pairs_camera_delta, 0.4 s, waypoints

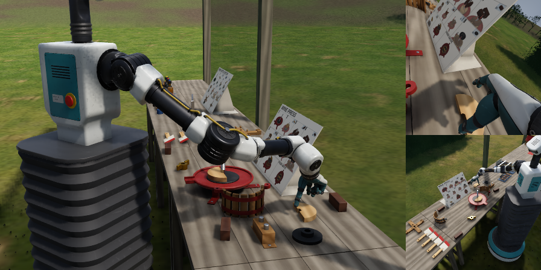R 352 219 1521, -15 90 40, 62 -23 75, 96, tips 15 -9 124, 24 103 125, 6 103 125, -10 40 66, -22 39 59. Base. Camera 684, -1 -96 -28

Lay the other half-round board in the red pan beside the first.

position x=+1 y=+5 z=+2 rotation rx=-0.2 ry=+0.1 rz=-0.3 thumb thumb_x=+0 thumb_y=+0 thumb_z=+0 index index_x=+0 index_y=+0 index_z=+0 middle middle_x=+0 middle_y=+0 middle_z=+0 ring ring_x=+0 ring_y=+0 ring_z=+0 little little_x=+0 little_y=+0 little_z=+0 | base forward=+0 left=+0 turn_left=-0.1
